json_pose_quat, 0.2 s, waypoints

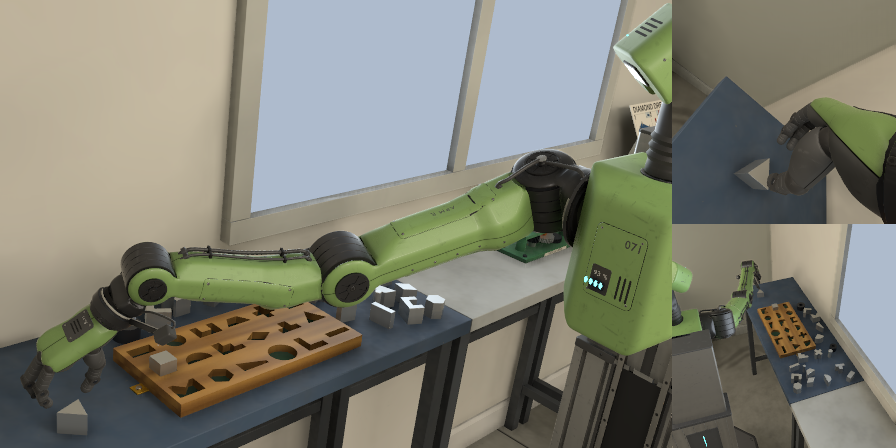R 715 -459 78, -9 -33 -94, 99 -13 -5, 42, tips 15 19 124, 24 75 125, 6 75 125, -10 40 66. Camera 1161 524 786, -64 -68 -37, -75 65 12
{"arm": {"position": [0.715, -0.459, 0.078], "rotation": [0.096, 0.737, 0.652, -0.147], "gripper": 0.042, "thumb": [0.015, 0.019, 0.124], "index": [0.024, 0.075, 0.125], "middle": [0.006, 0.075, 0.125], "ring": [-0.010, 0.040, 0.066]}}

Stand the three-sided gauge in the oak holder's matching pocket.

{"arm": {"position": [0.716, -0.454, 0.078], "rotation": [0.082, 0.737, 0.655, -0.147]}}
